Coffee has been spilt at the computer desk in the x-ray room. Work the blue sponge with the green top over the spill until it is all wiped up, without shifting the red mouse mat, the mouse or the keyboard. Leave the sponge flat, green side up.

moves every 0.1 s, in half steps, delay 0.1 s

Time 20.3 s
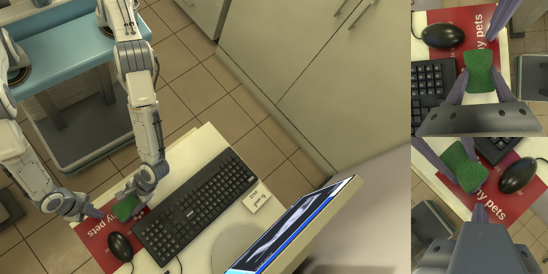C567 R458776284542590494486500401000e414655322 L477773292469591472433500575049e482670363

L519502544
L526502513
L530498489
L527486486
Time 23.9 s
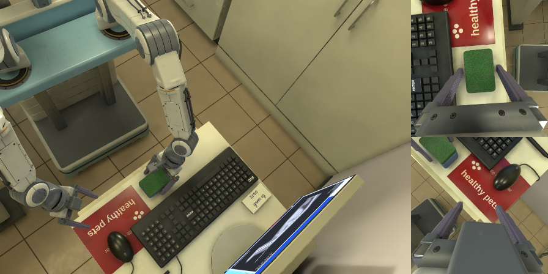C567 R452760285542591494486500401080e408643329 L498774312469591472434500575080e495662373

R497494502 L502490503
R491486505 L509474508
R482472509 L516450518
R474462515 L521428529
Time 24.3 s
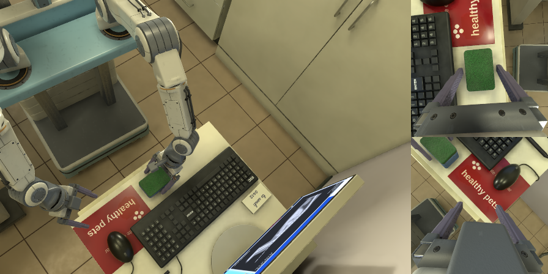C567 R452759285542591494486500401080e408643330 L499773312469591472434500575080e495661374

R468454520 L521414539
R466452522 L519408549
R468456518 L513414551
R473464514 L507428548
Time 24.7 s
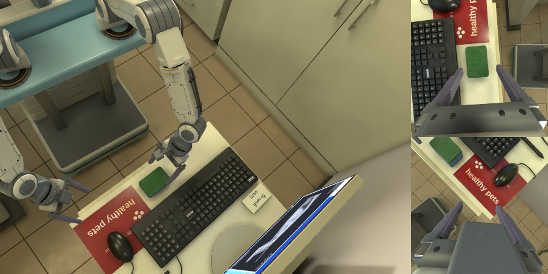C567 R447752288542591494486500401080e404638334 L502758319469591472433500575080e494651381

R482474509 L503448536
R489486506
R495494504
hold
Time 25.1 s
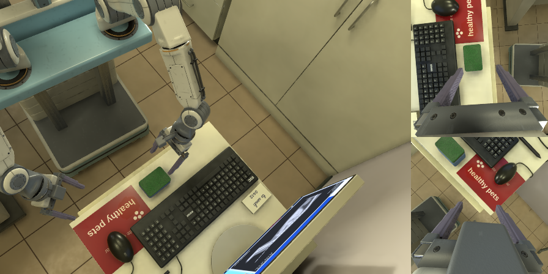C567 R444748289542591494486500401080e401634338 L503750324469591472433500575080e492644388

L501498502
hold
hold
L500500500
